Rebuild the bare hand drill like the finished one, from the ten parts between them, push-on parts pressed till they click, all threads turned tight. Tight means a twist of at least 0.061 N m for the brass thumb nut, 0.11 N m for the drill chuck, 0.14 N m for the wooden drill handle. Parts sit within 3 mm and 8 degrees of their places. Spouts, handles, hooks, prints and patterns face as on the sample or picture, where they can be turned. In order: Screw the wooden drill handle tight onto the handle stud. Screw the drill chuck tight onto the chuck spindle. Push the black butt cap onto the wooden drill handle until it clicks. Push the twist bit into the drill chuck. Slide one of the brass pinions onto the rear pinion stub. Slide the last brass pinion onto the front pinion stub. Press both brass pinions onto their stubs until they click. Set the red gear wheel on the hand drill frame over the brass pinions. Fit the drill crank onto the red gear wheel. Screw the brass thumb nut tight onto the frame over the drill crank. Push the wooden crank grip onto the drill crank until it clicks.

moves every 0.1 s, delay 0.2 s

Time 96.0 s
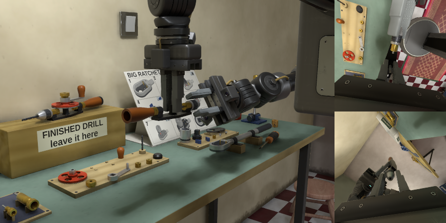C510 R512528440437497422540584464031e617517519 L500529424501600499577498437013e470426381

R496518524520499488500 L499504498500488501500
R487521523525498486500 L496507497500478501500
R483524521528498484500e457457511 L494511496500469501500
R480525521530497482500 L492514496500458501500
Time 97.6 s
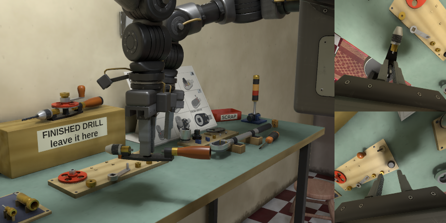C510 R490560477497600496582505558038e548468494 L486552419500600497508503600013e458450378

R502511499501500500500 L491519496500451502500e494523497
R502506498 L492522496500458502500e496524500
L494524496500467502500e497526501
L497524497500480502500e497524501
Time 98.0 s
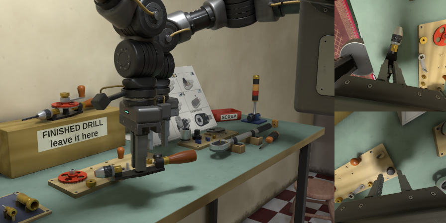C510 R490566478500600500581500558038e546471491 L482560418499600497442502582013e455458376

L500522498500490501500e500522504
R503500499 L501517499e501517504
L501512499e501510504
L501508499
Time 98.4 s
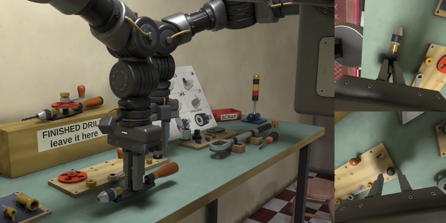C510 R490566478500600500581500558038e546471491 L480569418498600496423501564013e455466377

hold
L502501499
L502502499500500500510
hold
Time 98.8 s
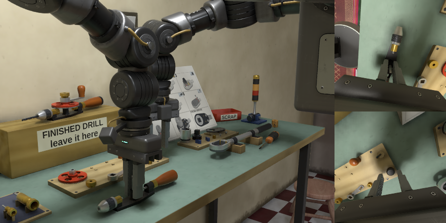C510 R490566478500600500581500558038e546471491 L480572418498600497424501564013e455467377

hold
hold
hold
hold
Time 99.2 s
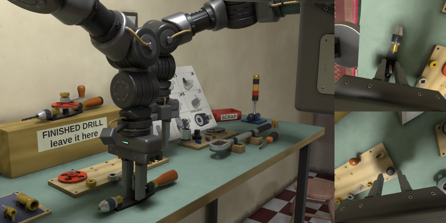C510 R490566478500600500581500558038e546471491 L480572418498600497423501564023e455468377

hold
hold
L501500499
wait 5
R503500499
hold
hold
hold
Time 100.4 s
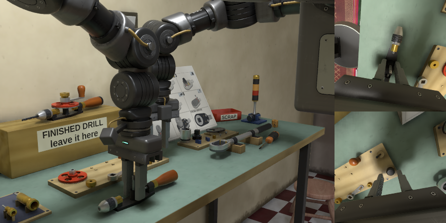C510 R490566478500600500581500558038e546471491 L480572418498600496424501564023e455468377

R502504499 L501500499500513499500
R502508499 L501500499500527498500
R503513499 L502500498500541498500
R503514499 L502500498500548498500e502495503
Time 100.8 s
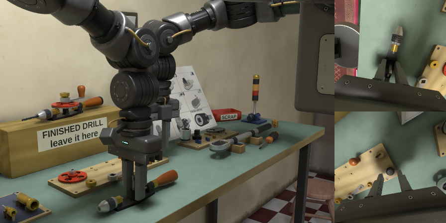C510 R490567478500600500581500558038e546472491 L480572418498600497430501572023e455467377

R503512499 L502500498500554498500
R503508499 L501500499501556498500e501500501
L501500499501556498500
L501501498501553498500
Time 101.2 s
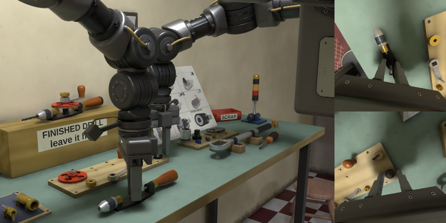C510 R490571478500600500581500558038e546475491 L481572417500600497490503599023e455465377

L502501498501547499500
L502500499501537499500e500504500
L501500499500522500500
R502501499500500500476 L501500499500509500483
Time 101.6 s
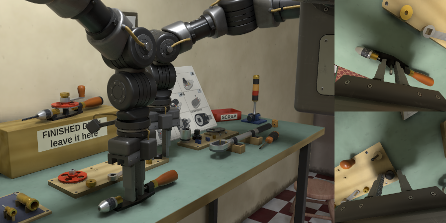C510 R490572478500600500581500558038e546475491 L481572417501600499554501584023e455464377

L501500499
hold
R502500499
hold
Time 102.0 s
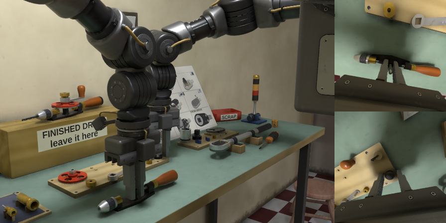C510 R490572478500600500581500558025e546475491 L481572417501600499565500576013e455464376

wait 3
R502498499 L501498499
R502495499 L501496499
R502490499 L501490500500500500500
R503486498 L502484500
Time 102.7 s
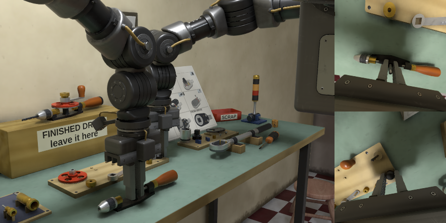C510 R490571478500600500581500558024e546475491 L481572417501600499565500576013e455464376

R505480497499500501500 L504474501
R507475495496501503500 L508465502501500500500
R511471493491502507500 L515455504501500499500
R517470489485503511500 L523449507502500498500
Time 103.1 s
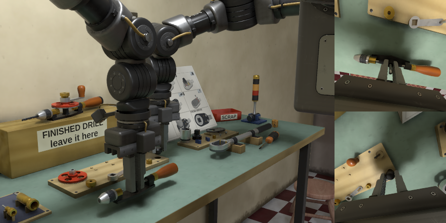C510 R491565477499600499581501558024e548470494 L481565417501600499565500576013e455457375

R524471485479503517500 L531445510502501498500
R528471481474504520500e571515555 L536444511503501498500
R530473480473504521500e575525548 L534451510503501498500
R529473480473504520500e575531537 L528460508502500498500e512474503
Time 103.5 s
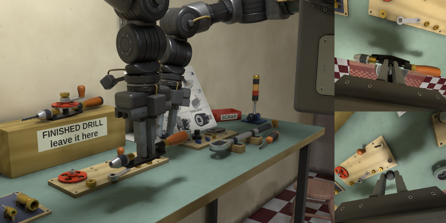C510 R497554473482596478581527552024e569470514 L490545421504600502566496575013e458443375

R527473481473504520500e574537527 L520472505501500498500e509482503
R527472482472503520500e572538518 L513481503501500499500e505489503
R530472482471503520500e571540510 L508491501e501498501
R532469482470503521500e568539503 Le500501501
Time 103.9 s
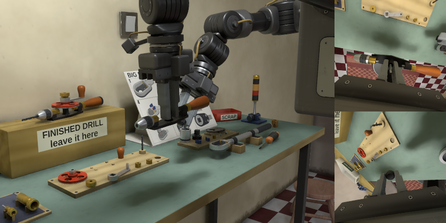C510 R508542466457574448572563531024e599482527 L500530424506600505566492575013e463434376

R532469482470502520500
R529470483472501519500
R521476483476501516500
R513484484482501512500
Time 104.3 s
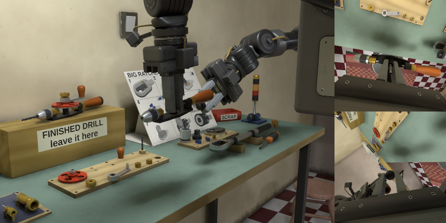C510 R520530460441536428553585499024e625495528 L501529425506600505566492575013e463433376

R505491485489501508500
R499496488494500505500
R496499490
R496501493
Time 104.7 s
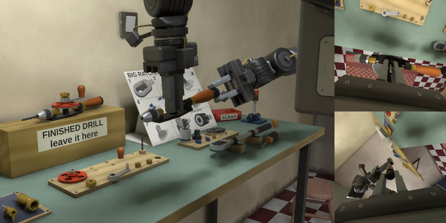C510 R524524454437511423541589479024e630502526 L501529425506600505566492575013e463433376

hold
hold
hold
hold
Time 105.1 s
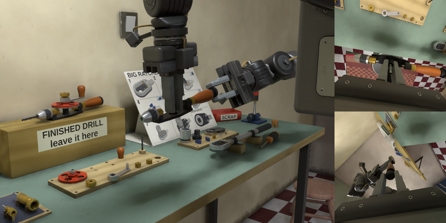C510 R523524452437509423540589478024e629504526 L501529425506600505566492575013e463433376

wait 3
R501501498
hold
R500501497499500500500
R499502496499501501500
R499502495
R498502495
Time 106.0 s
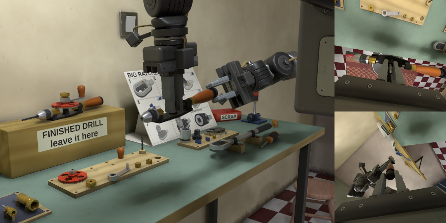C510 R523524452437508423540589477024e628504525 L501529425506600505566492575013e463433376

R498501495
R497501494
R497501494
R497501494
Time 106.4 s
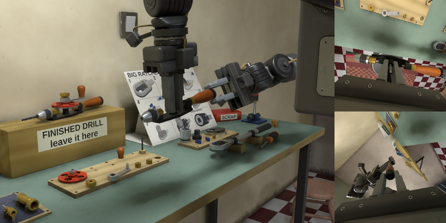C510 R521525450436508423539589477024e627506525 L501529425506600505566492575013e463433376

R497501494
R496500493
R496500492
R496500492
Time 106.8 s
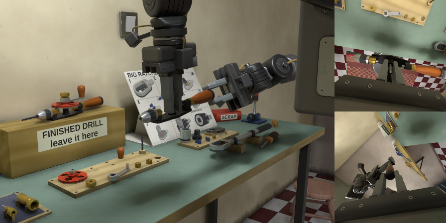C510 R520525449436508423539589477024e625506525 L500529424506600505565493575013e463433375

R496500492 L505498503501501499500
R502500499 L502499499500500500500
hold
hold
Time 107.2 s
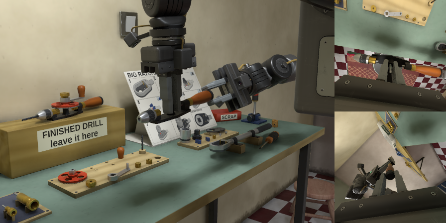C510 R520525449436508423539589477024e625507525 L500529424506600504566493575013e463433375

hold
hold
R501500499
R501500499500500500512
hold
